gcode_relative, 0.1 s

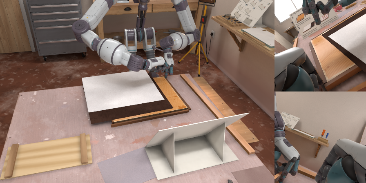R 618 -31 904, -25 48 -84, -3 87 50, 0, tips 29 54 100, 26 60 154, 9 54 93. L 487 58 779, 17 -7 -98, -98 -1 -17, 0, tips 30 -54 100, 26 -58 153, 9 -54 93. Base. Camera 1878 -520 1678, -79 20 -57, 24 97 2

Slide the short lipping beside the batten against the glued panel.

T2 G91 G1 X1.3 Y0.2 Z0.1
T2 M100 (index) -0.9 -0.2 0.1
